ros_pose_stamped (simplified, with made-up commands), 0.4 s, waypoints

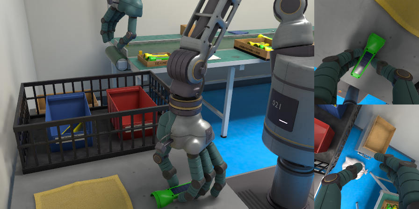R 728 -515 1030, 31 -15 -94, 41 -87 27, 56, tips 0 -28 232, 37 36 235, 0 56 235, -37 86 235. L 721 236 769, 0 3 -100, 56 -83 -2, 44, tips 0 29 231, 37 -23 235, 0 -44 236, -37 -86 235. Camera 1023 834 1318, -32 -85 -41, -94 34 1
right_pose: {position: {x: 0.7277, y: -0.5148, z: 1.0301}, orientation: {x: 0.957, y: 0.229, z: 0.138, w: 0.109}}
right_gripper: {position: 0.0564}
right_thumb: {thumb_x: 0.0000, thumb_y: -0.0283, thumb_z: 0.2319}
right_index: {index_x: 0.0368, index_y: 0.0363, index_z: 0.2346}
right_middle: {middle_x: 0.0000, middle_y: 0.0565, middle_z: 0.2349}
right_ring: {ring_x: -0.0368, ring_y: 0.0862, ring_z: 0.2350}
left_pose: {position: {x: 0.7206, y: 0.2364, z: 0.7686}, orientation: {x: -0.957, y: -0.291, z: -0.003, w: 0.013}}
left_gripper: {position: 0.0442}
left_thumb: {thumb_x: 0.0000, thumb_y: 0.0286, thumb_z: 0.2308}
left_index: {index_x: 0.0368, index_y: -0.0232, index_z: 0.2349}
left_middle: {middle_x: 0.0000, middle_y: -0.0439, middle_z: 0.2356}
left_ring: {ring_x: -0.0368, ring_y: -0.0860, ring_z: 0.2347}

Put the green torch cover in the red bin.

right_pose: {position: {x: 0.7279, y: -0.5151, z: 1.0299}, orientation: {x: 0.957, y: 0.229, z: 0.138, w: 0.109}}
right_thumb: {thumb_x: 0.0000, thumb_y: -0.0282, thumb_z: 0.2320}
right_index: {index_x: 0.0369, index_y: 0.0364, index_z: 0.2352}
right_middle: {middle_x: 0.0000, middle_y: 0.0565, middle_z: 0.2348}
right_ring: {ring_x: -0.0369, ring_y: 0.0858, ring_z: 0.2351}
left_pose: {position: {x: 0.7205, y: 0.2341, z: 0.7618}, orientation: {x: -0.956, y: -0.292, z: -0.005, w: 0.014}}
left_gripper: {position: 0.0278}
left_thumb: {thumb_x: 0.0000, thumb_y: 0.0195, thumb_z: 0.2348}
left_index: {index_x: 0.0369, index_y: -0.0106, index_z: 0.2309}
left_middle: {middle_x: 0.0000, middle_y: -0.0325, middle_z: 0.2344}
left_ring: {ring_x: -0.0369, ring_y: -0.0858, ring_z: 0.2351}
